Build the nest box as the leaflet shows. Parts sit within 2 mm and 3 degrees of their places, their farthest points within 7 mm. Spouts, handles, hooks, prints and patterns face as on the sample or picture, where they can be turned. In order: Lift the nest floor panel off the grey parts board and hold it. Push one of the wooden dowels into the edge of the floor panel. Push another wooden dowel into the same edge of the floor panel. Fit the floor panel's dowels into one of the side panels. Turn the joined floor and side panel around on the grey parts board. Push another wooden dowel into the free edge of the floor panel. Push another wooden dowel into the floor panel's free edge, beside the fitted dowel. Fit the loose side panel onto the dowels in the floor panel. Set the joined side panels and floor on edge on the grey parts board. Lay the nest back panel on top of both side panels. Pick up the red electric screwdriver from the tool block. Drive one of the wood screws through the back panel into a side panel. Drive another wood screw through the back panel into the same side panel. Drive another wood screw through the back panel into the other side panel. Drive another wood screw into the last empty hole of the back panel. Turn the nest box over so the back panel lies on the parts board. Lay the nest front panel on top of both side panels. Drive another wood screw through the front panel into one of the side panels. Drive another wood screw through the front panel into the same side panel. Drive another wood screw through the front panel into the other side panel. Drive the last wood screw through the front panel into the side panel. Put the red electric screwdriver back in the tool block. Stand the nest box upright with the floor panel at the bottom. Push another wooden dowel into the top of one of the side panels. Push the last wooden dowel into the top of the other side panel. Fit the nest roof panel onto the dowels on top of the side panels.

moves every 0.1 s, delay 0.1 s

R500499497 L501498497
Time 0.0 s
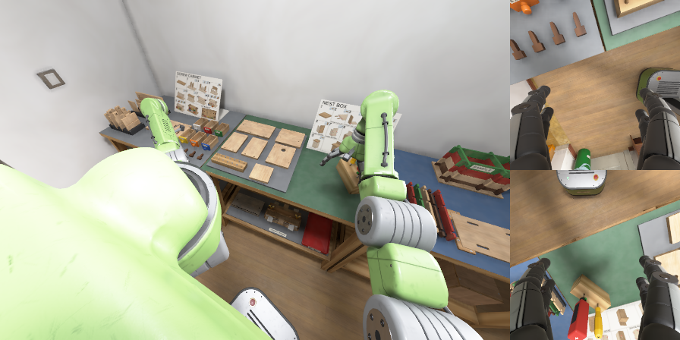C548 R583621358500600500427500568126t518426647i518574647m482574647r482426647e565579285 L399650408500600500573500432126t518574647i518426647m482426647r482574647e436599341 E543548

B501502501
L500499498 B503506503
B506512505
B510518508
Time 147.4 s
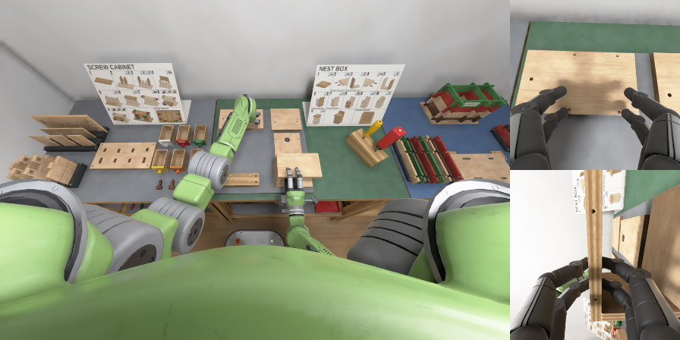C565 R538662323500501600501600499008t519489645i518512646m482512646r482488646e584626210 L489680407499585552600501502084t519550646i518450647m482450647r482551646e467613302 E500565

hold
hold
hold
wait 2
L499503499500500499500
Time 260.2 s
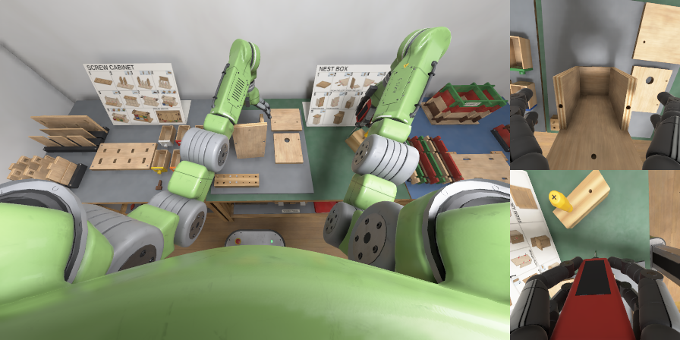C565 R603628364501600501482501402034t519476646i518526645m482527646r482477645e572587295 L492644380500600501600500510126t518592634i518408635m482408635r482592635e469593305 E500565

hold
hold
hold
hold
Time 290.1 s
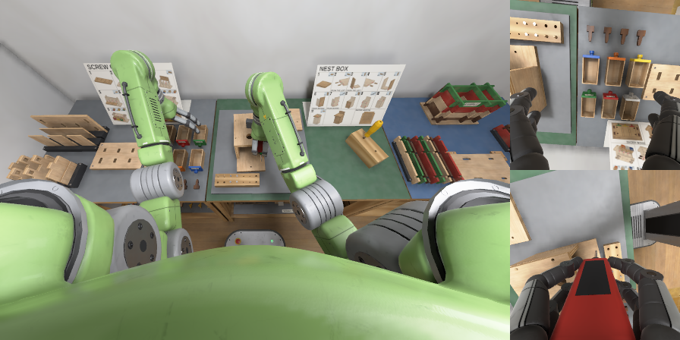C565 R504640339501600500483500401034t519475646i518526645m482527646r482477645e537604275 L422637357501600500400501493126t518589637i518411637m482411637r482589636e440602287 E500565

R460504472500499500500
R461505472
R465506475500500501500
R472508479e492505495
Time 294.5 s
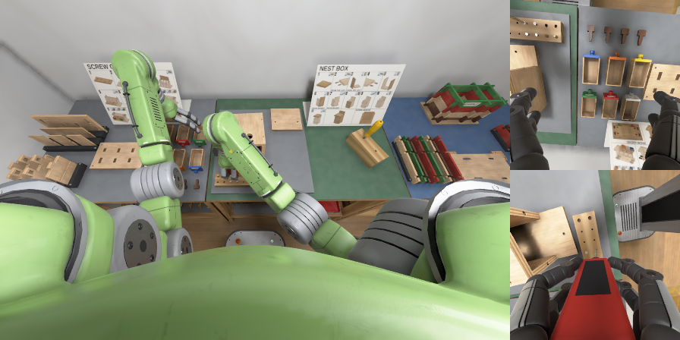C565 R479652322501600501484501401034t519475646i518526645m482527646r482477645e530612268 L422637357501600500400501493126t518589637i518411637m482411637r482589636e441602287 E500565

R500477502
R498471508
R497467515
R496463523
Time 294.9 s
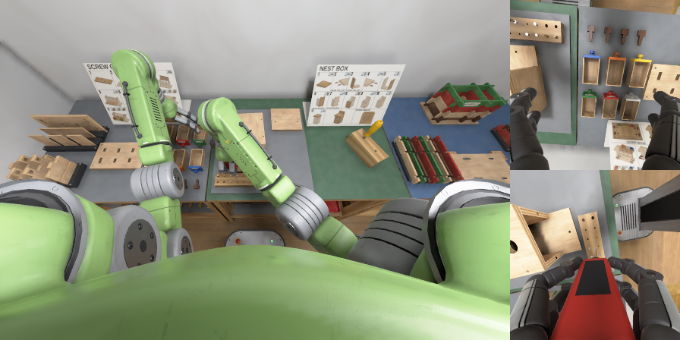C565 R478642325501600501484501401034t519475646i518526645m482527646r482477645e528605270 L422637357501600500400501493126t518589637i518411637m482411637r482589636e440602287 E500565

R495461528
R495460531
R497461533
R501466535
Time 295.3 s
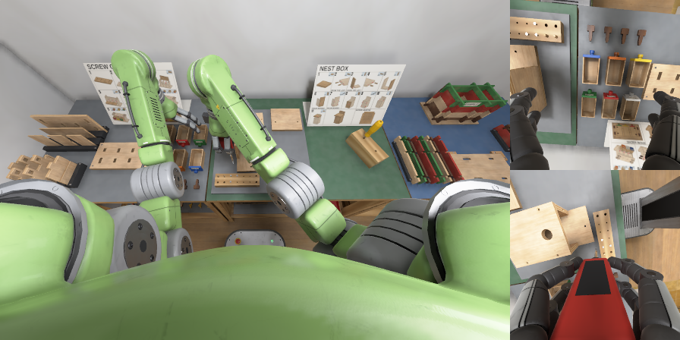C565 R476626338501600501484501401034t519475646i518526645m482527646r482477645e523591280 L422637357501600500400501493126t518589637i518411637m482411637r482589636e441602287 E500565

R503471537
R505480539
R505489538 L502499499
R505498532
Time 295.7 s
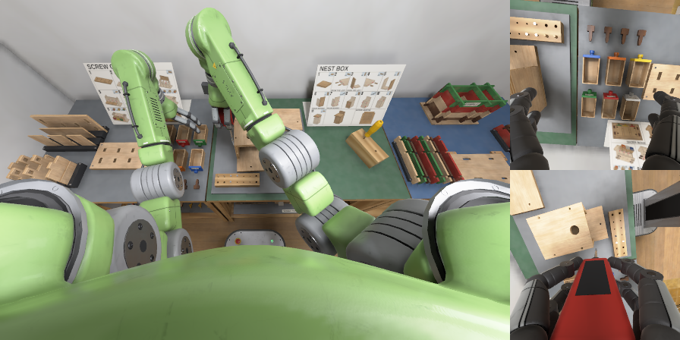C565 R477616355501600500484500401034t519475646i518526645m482527646r482477645e518579293 L422637357501600500400501493126t518589637i518411637m482411637r482589636e441602287 E500565

R504502524
R503503513
R501502505
hold
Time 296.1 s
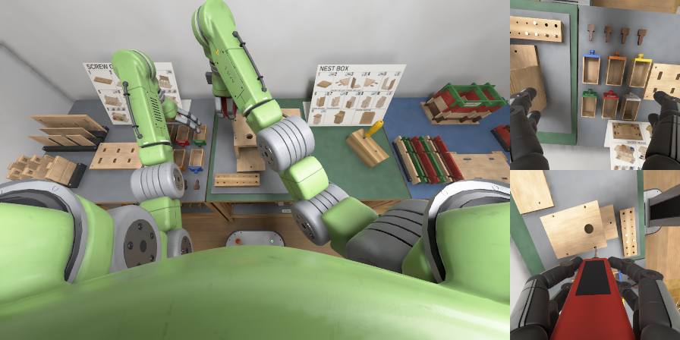C565 R478617364501600500484500401034t519475646i518526645m482527646r482477645e516578300 L422637356501600500400501493126t518589637i518411637m482411637r482589636e441602286 E500565

hold
hold
hold
hold
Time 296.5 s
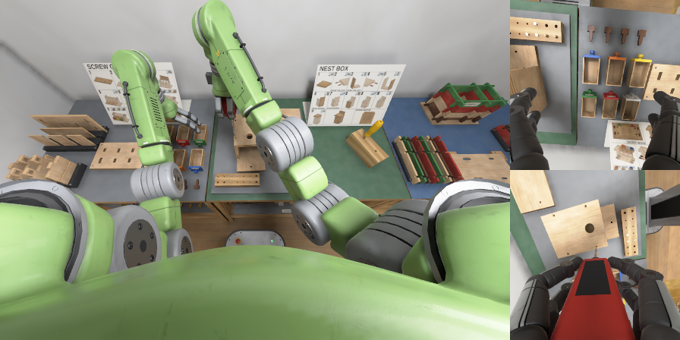C565 R477617364501600501484501401034t519475646i518526645m482527646r482477645e516579301 L422637357501600500400501493126t518589637i518411637m482411637r482589636e441602287 E500565

R502500499
R502502498
R502504497
R503506497
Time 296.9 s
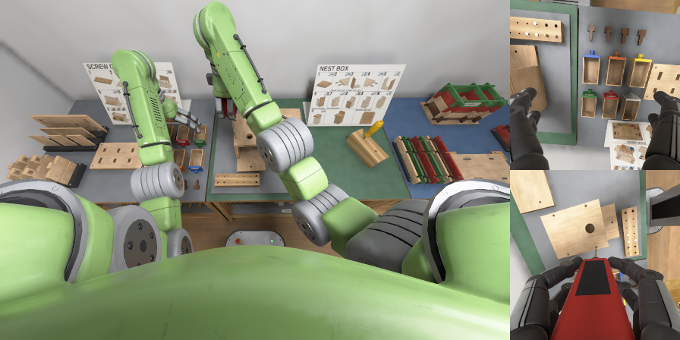C565 R478618364501600501484501401034t519475646i518526645m482527646r482477645e516580301 L422637357501600500400501493126t518589637i518411637m482411637r482589636e441602287 E500565

R502507498
R502507499
R502507499
R502506498
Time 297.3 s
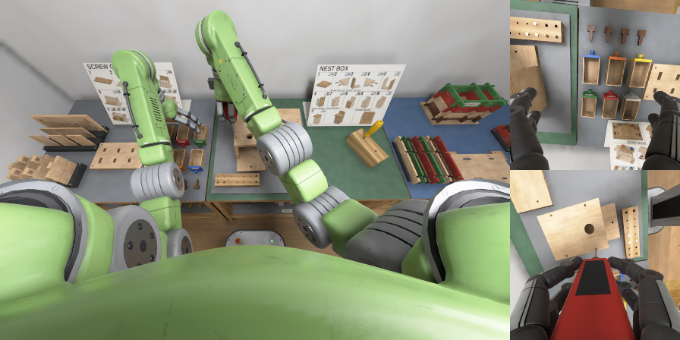C565 R478622364501600501484501401034t519475646i518526645m482527646r482477645e516583301 L422637357501600500400501493126t518589637i518411637m482411637r482589636e441602287 E500565

R501504498
R501503498
hold
R501501498
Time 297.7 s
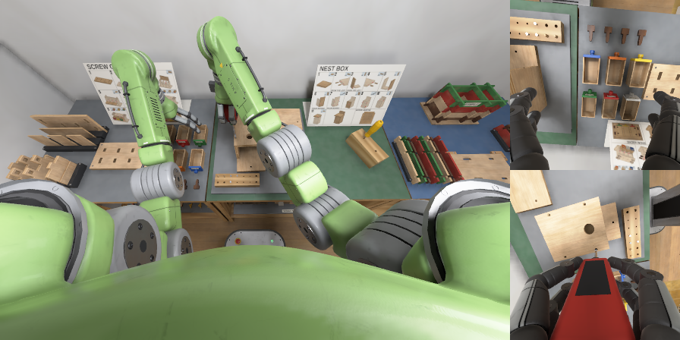C565 R478624364501600501484501401034t519475646i518526645m482527646r482477645e517585301 L422637357501600500400501493126t518589637i518411637m482411637r482589636e441602287 E500565

hold
hold
hold
R502504499
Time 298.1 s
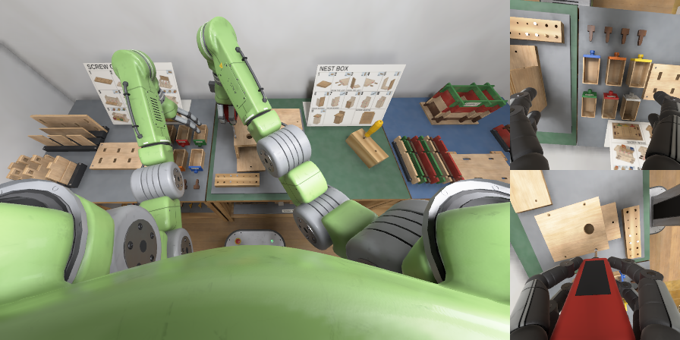C565 R478624364501600501484501401034t519475646i518526645m482527646r482477645e517585301 L422637357501600500400501493126t518589637i518411637m482411637r482589636e441602287 E500565

R502507499
R502509499500500500500
R502511499
R502511499
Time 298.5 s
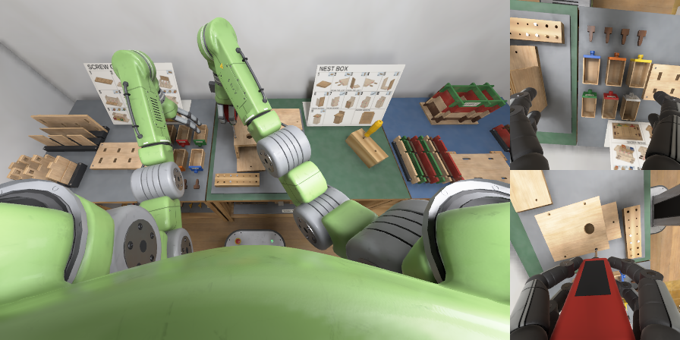C565 R478625365500600502484502401034t519476646i518526645m482527646r482477645e516586302 L422637357501600500400501493126t518589637i518411637m482411637r482589636e440602288 E500565

R502512499t499540477i500448467r500549467
R501512499499500500500
R501512499
R502512499
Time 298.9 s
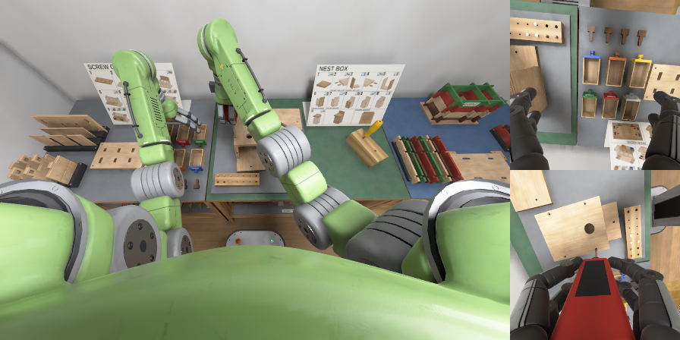C565 R478625365500600502484502401034t519476646i518526645m482527646r482477645e516586302 L422637357501600500400501493126t518589637i518411637m482411637r482589636e440602288 E500565

R502512499
hold
R501512499
hold
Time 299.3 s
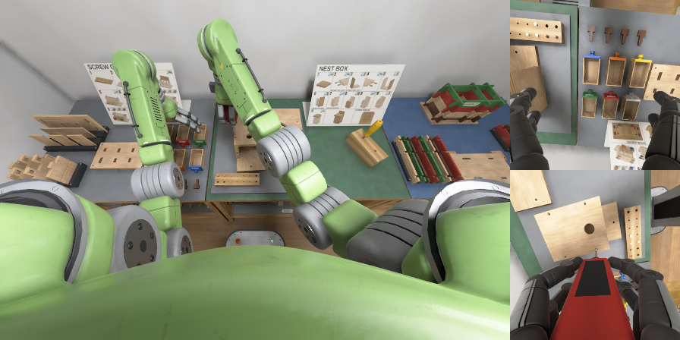C565 R478625365501600502485502401034t519476646i518526645m482527646r482477645e516586302 L422637357501600500400501493126t518589637i518411637m482411637r482589636e440602288 E500565

hold
R502512499
hold
hold
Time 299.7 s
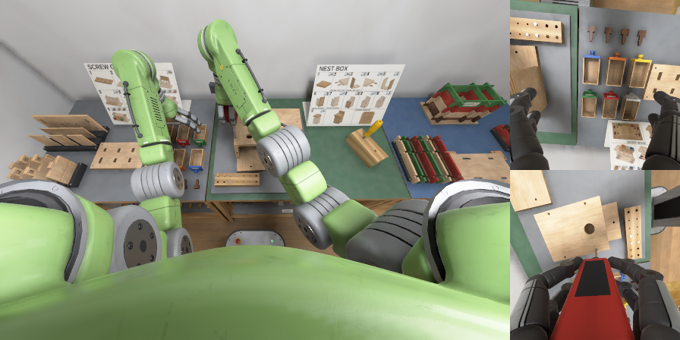C565 R478626365501600502485502401034t519476646i518526645m482527646r482477645e516586302 L422637357501600500400501493126t518589637i518411637m482411637r482589636e440602288 E500565

hold
R501512498
hold
hold
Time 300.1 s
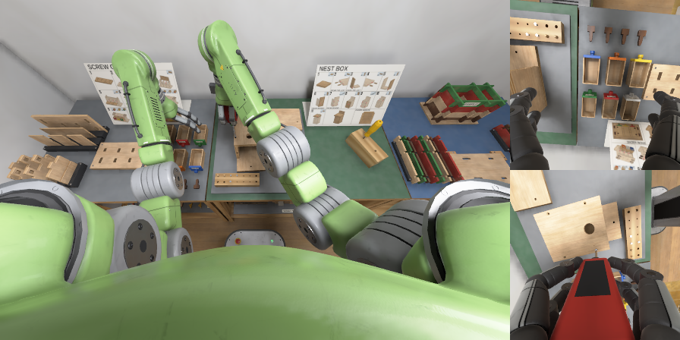C565 R478626365501600502485502401034t519475646i518525645m482527646r482477645e516587302 L422637357501600500400501493126t518589637i518411637m482411637r482589636e440602288 E500565

R502512499
hold
hold
hold
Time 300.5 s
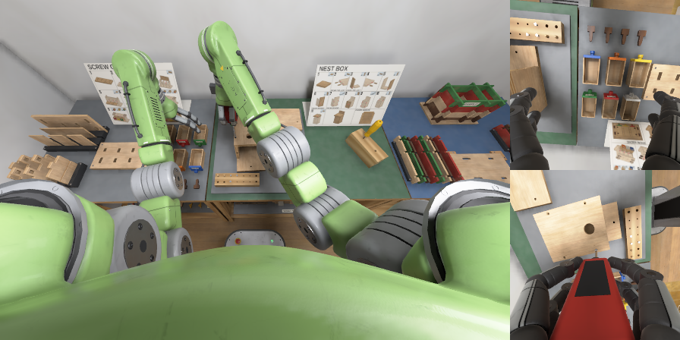C565 R478626365501600502485502401034t519476646i518525645m482527646r482477645e516587302 L422637357501600500400501493126t518589637i518411637m482411637r482589636e440602288 E500565

R501512499
hold
hold
hold
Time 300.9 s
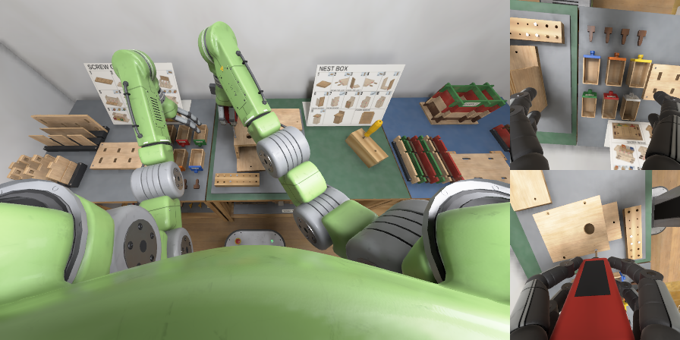C565 R478627365501600502485502401034t519475646i518525645m482527646r482477645e516587302 L422637357501600500400501493126t518589637i518411637m482411637r482589636e440602288 E500565

R502512499
hold
hold
hold
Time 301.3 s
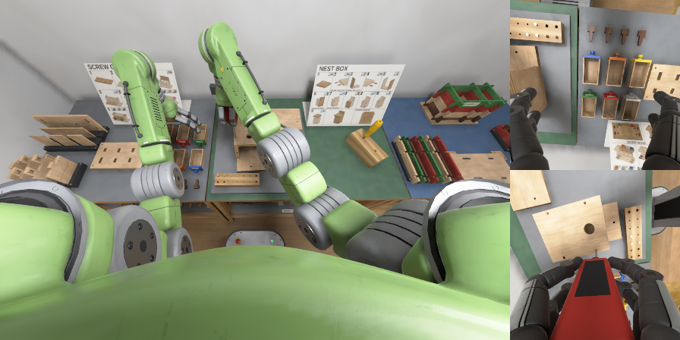C565 R478627365501600502485502401034t519476646i518525645m482527646r482477645e516587302 L422637357501600500400501493126t518589637i518411637m482411637r482589636e440602288 E500565

R501512499
hold
R502512498
hold
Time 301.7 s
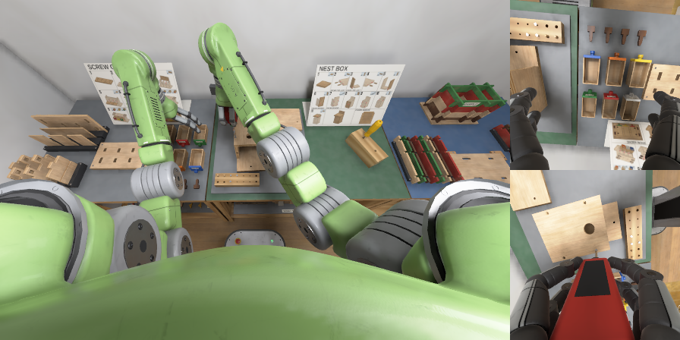C565 R478627365501600502485502401034t519475646i518525645m482527646r482477645e516587302 L422637357501600500400501493126t518589637i518411637m482411637r482589636e440602288 E500565

R502512499
R501512499
hold
R502512499
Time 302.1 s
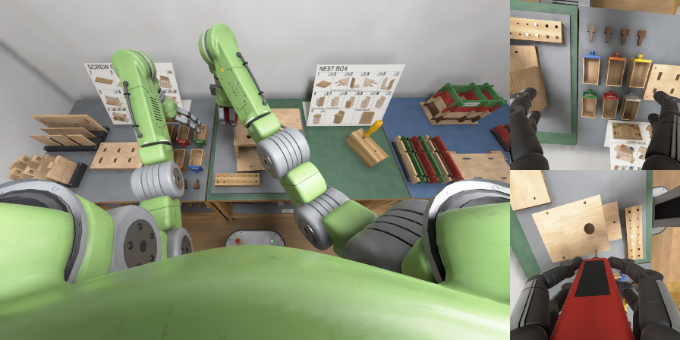C565 R478627365501600502485502401034t519475646i518525645m482527646r482477645e516588302 L422637357501600500400501493126t518589637i518411637m482411637r482589636e440602288 E500565

R502513499
hold
hold
hold
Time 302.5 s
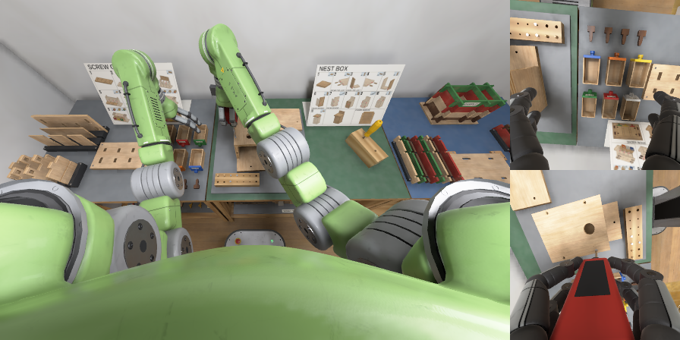C565 R478628365501600502485502401034t519475646i518525645m482527646r482477645e516588302 L422637357501600500400501493126t518589637i518411637m482411637r482589636e440602288 E500565

hold
R502513498
hold
hold
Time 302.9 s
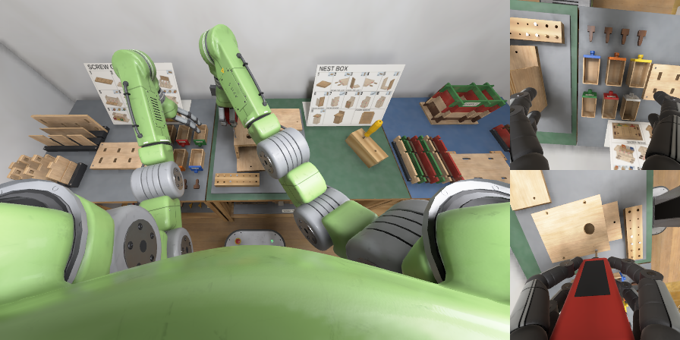C565 R478628365500600502485502401034t519475646i518525645m482527646r482477645e516588302 L422637357501600500400501493126t518589637i518411637m482411637r482589636e440602288 E500565

hold
hold
R501512499
R501513499
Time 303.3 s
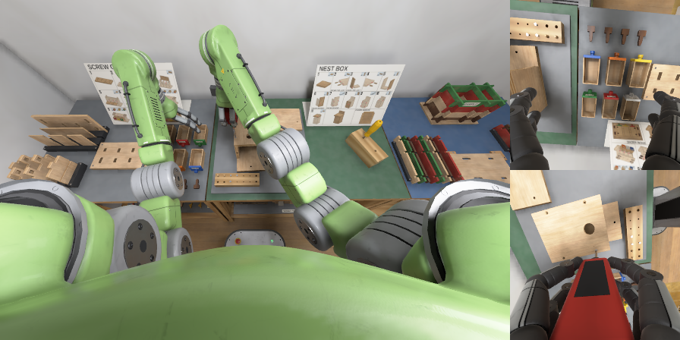C565 R478628365500600502486502401034t519475646i518525645m482527646r482477645e516588302 L422637357501600500400501493126t518589637i518411637m482411637r482589636e440602288 E500565

hold
hold
hold
hold
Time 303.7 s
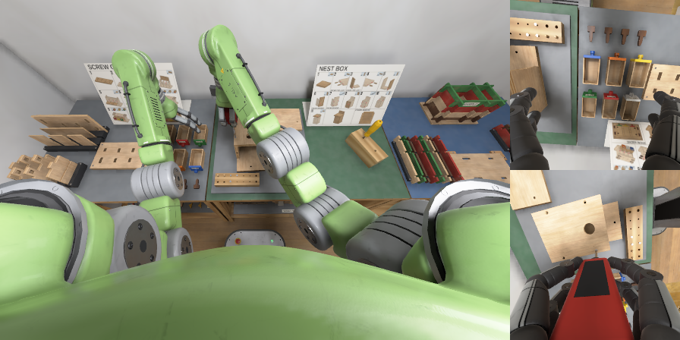C565 R477628365501600502486502401034t519475646i518525645m482527646r482477645e516588302 L422637358501600500400501493126t518589637i518411637m482411637r482589636e440602289 E500565

hold
hold
hold
hold
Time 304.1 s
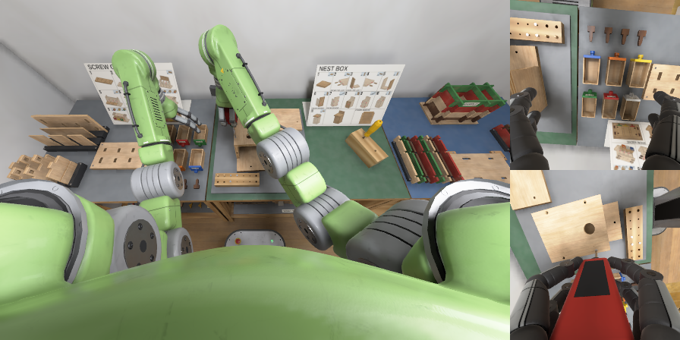C565 R477628365501600502486502401034t519475646i518525645m482527646r482477645e516588302 L422637358501600500400501493126t518589637i518411637m482411637r482589636e440602289 E500565

R502512499
R502510499
R502507499
R502502498
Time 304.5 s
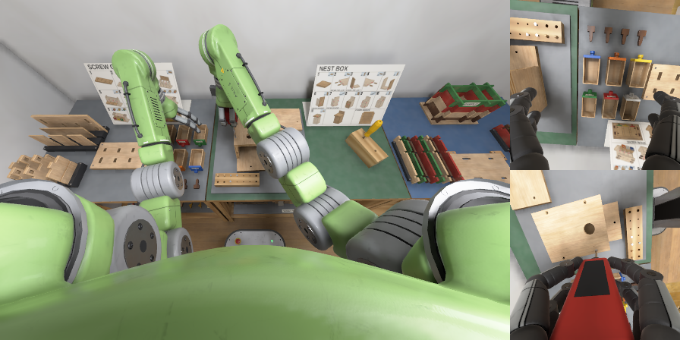C565 R478628365501600501486501401034t519475646i518525645m482527646r482477645e516588302 L422637357501600500400501493126t518589637i518411637m482411637r482589636e440602288 E500565

R501496498
R501489496
R502484489
R502484479
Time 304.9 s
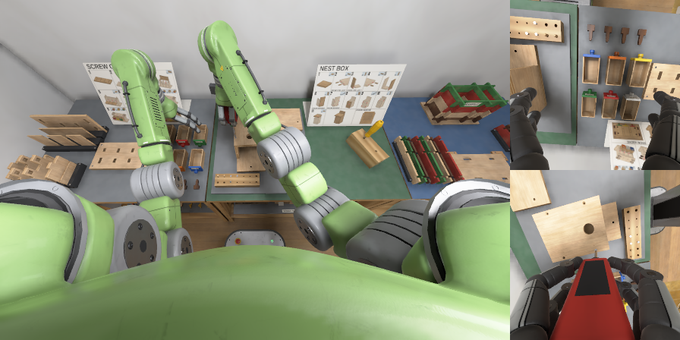C565 R478625363501600501484501401034t520475646i518525645m482527646r482477645e517586300 L422637357501600500400501493126t518589637i518411637m482411637r482589636e441602286 E500565

R502490468500502500500
R503498460
R503510458e511510470
R502520459499501500500e512516470
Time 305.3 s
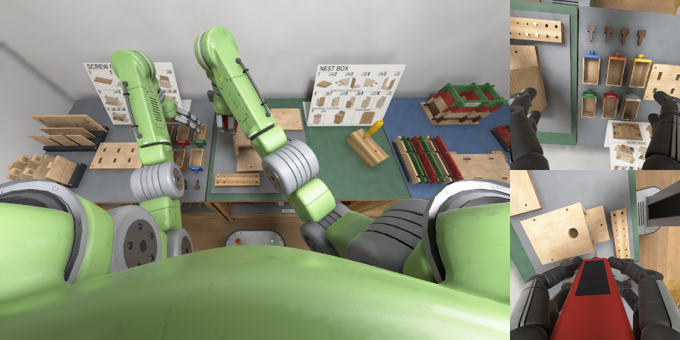C565 R479623350500600502483502402034t520475646i518525645m482527646r482477645e520587291 L422637357501600500400501493126t518589637i518411637m482411637r482589636e441602287 E500565

R502529462
R502535466
R502535472
R502533478
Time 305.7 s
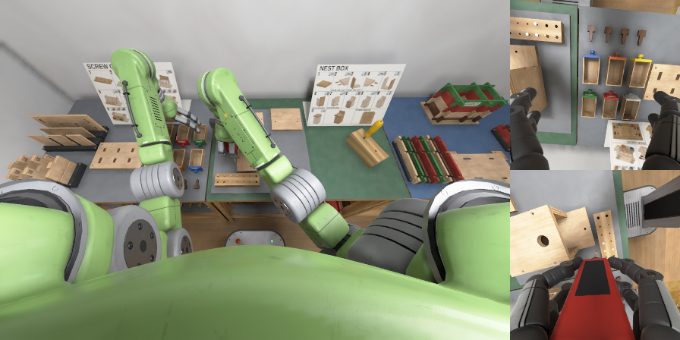C565 R479637335500600501482501402034t520475646i518525645m482527646r482477645e525597278 L422636357501600500400501493126t518589637i518411637m482411637r482589636e441601287 E500565

R500526485
R500519491
R501510496
R501505498
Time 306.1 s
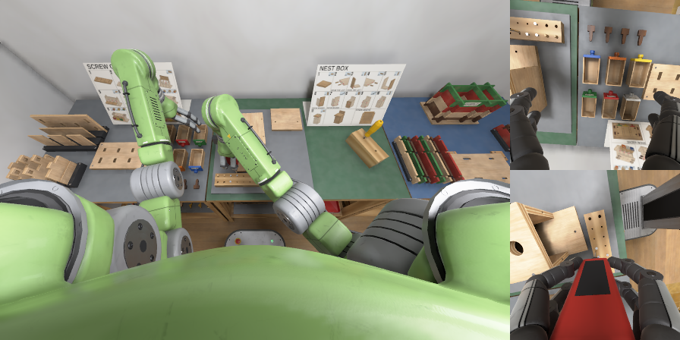C565 R479647329501600501482501402034t520475646i518525645m482527646r482477645e527606273 L422637357501600500400501493126t518589637i518411637m482411637r482589636e441601287 E500565

hold
hold
hold
hold
hold
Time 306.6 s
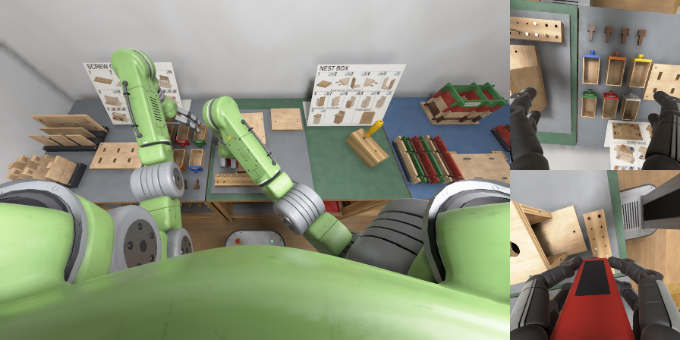C565 R479648329501600501482501402034t520475646i518525645m482527646r482477645e528608273 L422637357501600500400501493126t518589637i518411637m482411637r482589636e441602287 E500565

R500500499
R500503499500499500500
R501505498501498500500
R501507498
R501507498
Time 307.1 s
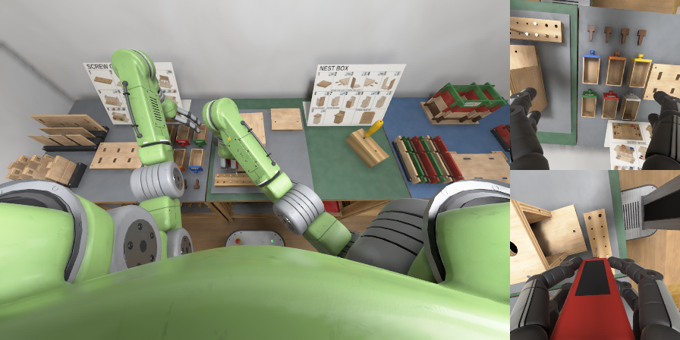C565 R479650329501600501483501401034t520475646i518525645m482527646r482477645e528609273 L422637357501600500400501493126t518589637i518411637m482411637r482589636e441602287 E500565

R501505499
R501504499500499500500
R501504499
R502504498
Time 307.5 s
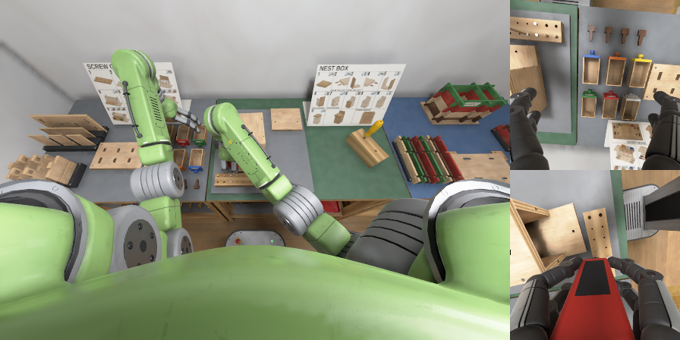C565 R479653329501600501484501401034t520475646i518525645m482527646r482477645e528611273 L422637357501600500400501493126t518589637i518411637m482411637r482589636e441602287 E500565

hold
hold
R501504499
L501499499
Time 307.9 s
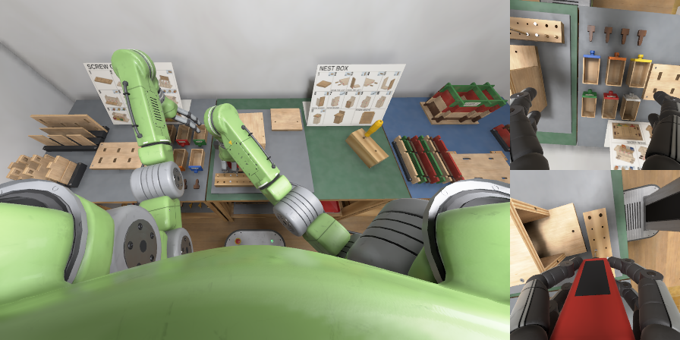C565 R479653329501600502484502401034t520475646i518525645m482527646r482477645e528611273 L422637357501600500400501493126t518589637i518411637m482411637r482589636e440602288 E500565

hold
hold
hold
hold
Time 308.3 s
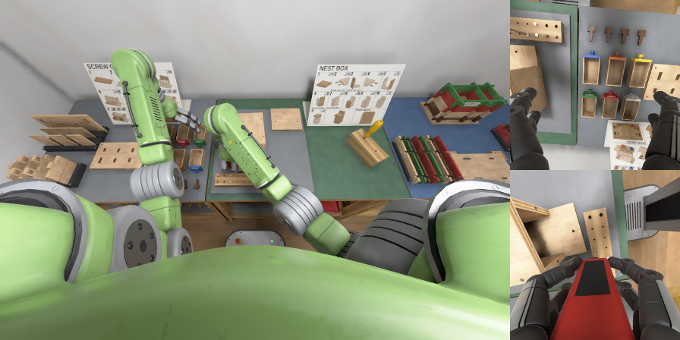C565 R479653329501600501484502401034t520475646i518525645m482527646r482477645e528611273 L422637357501600500400501493126t518589637i518411637m482411637r482589636e440602288 E500565

R501501498
R501499498
R501494499
R501489499
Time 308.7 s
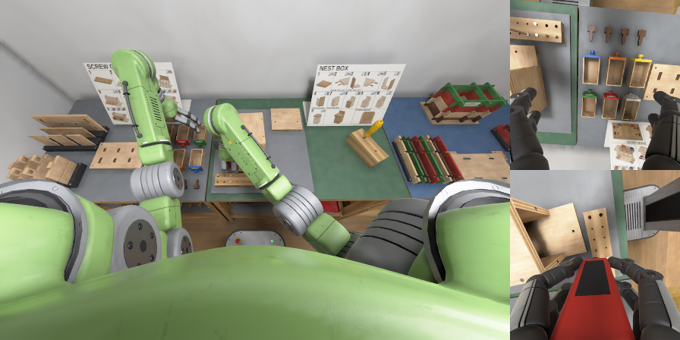C565 R479653329501600501484501401034t520475646i518525645m482527646r482477645e528611273 L422637357501600500400501493126t518589637i518411637m482411637r482589636e441602287 E500565

R501481500
R500476501
R499469505
R498464509
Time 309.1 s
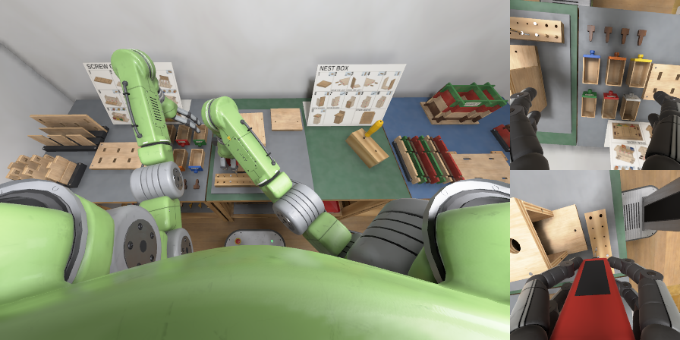C565 R478647330501600501484501401034t520475646i518525645m482527646r482477645e527607273 L422637357501600500400501493126t518589637i518411637m482411637r482589636e441601287 E500565

R497460515
R497458520
R497458525
R497460529
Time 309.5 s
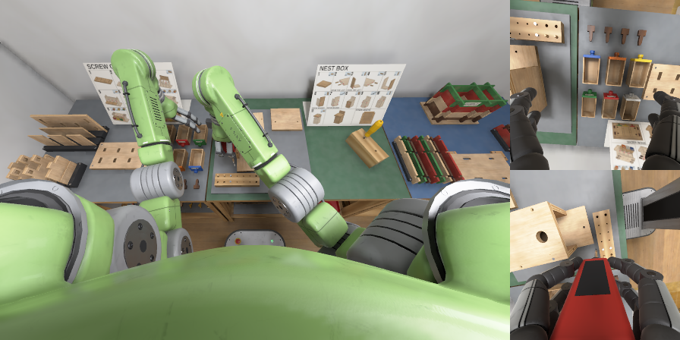C565 R477630336501600501484501401034t520475646i518525645m482527646r482477645e523594280 L422636357501600500400501493126t518589637i518411637m482411637r482589636e441602287 E500565

R498466533
R499474538
R501484543501500501500
R502491547
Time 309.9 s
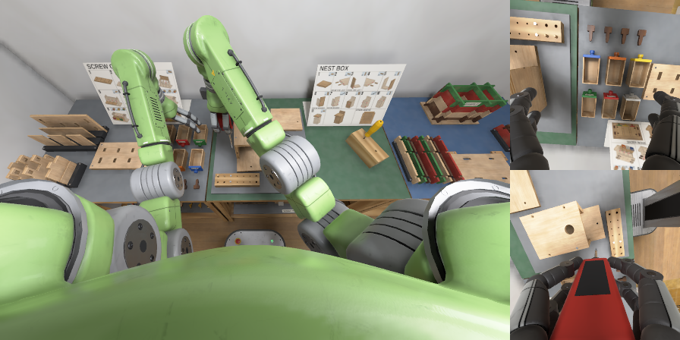C565 R475616351501600500484501401034t520475646i518525645m482527646r482477645e518580292 L422637357501600500400501493126t518589637i518411637m482411637r482589636e441602287 E500565

R503496549
R503497549
R503500546
R502501541
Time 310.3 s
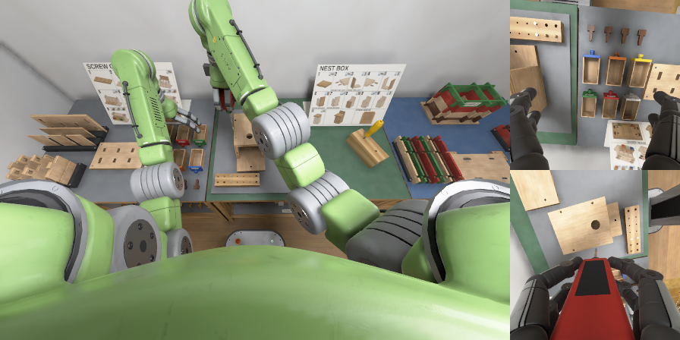C565 R476614372501600500484500401034t520475646i518525645m482527646r482477645e513574308 L422637357501600500400501493126t518589637i518411637m482411637r482589636e441602287 E500565

R501503531
R501503522
R501503512
R501502505
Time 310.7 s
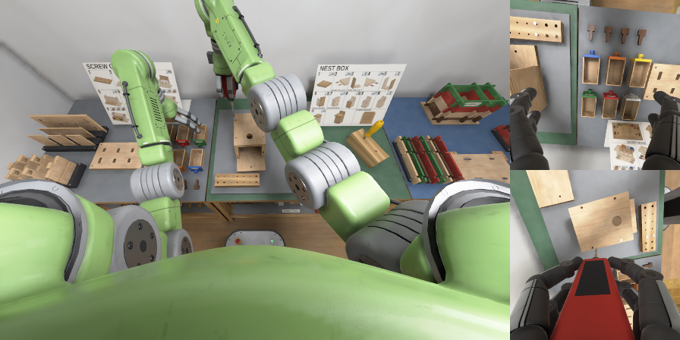C565 R476616387501600500484500401034t520475646i518525645m482527646r482477645e512567319 L422637356501600500400501493126t518589637i518411637m482411637r482589636e441601286 E500565

hold
hold
hold
hold
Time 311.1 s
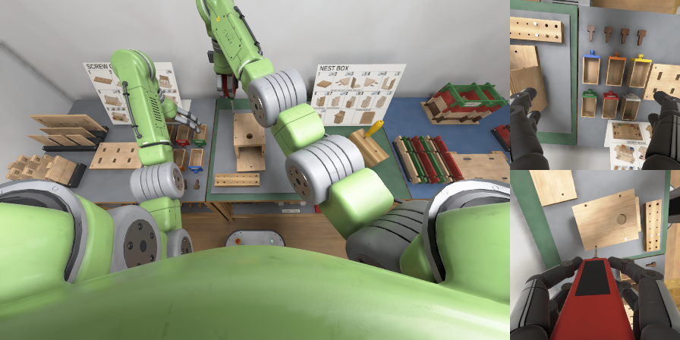C565 R476617389501600501484501401034t520475646i518525645m482527646r482477645e511566320 L422637356501600500400501493126t518589637i518411637m482411637r482589636e441601286 E500565

hold
hold
hold
R503498496
hold
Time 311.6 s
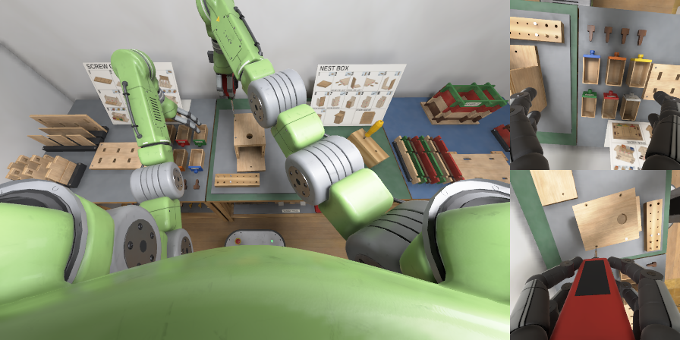C565 R476617389500600501484501401034t520475646i518525645m482527646r482477645e511566320 L422637356501600500400501493126t518589637i518411637m482411637r482589636e441601286 E500565

hold
hold
R502499497
R503501496
R503504496
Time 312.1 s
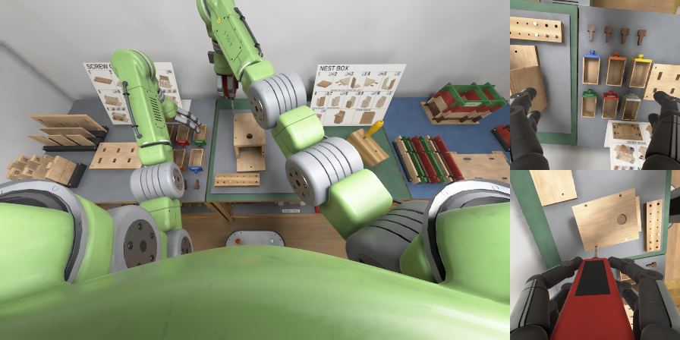C565 R476617389500600501484501401034t520475646i518525645m482527646r482477645e512567320 L422637356501600500400501493126t518589637i518411637m482411637r482589636e441601286 E500565

R504506496
R503507497
R502507497
R502506497
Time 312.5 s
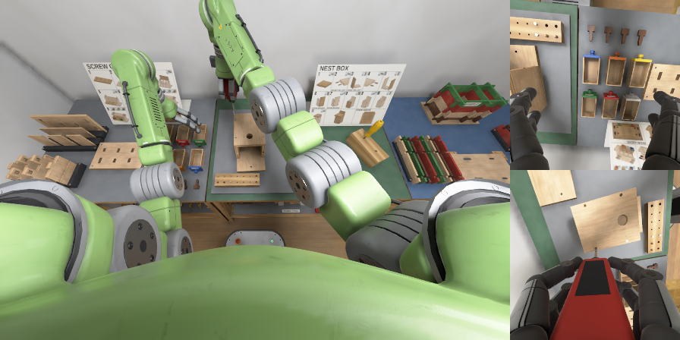C565 R477621389500600501484501401034t520475646i518525645m482527646r482477645e512570320 L422637356501600500400501493126t518589637i518411637m482411637r482589636e441601286 E500565

R502505497
R502504498
R502503497
R502501497
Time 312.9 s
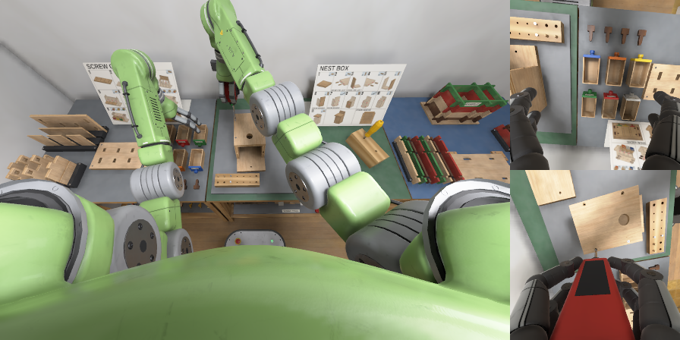C565 R477624389500600501484501401034t520475646i518525645m482527646r482477645e512572319 L422637356501600500400501493126t518589637i518411637m482411637r482589636e441601286 E500565

hold
hold
hold
R502502498
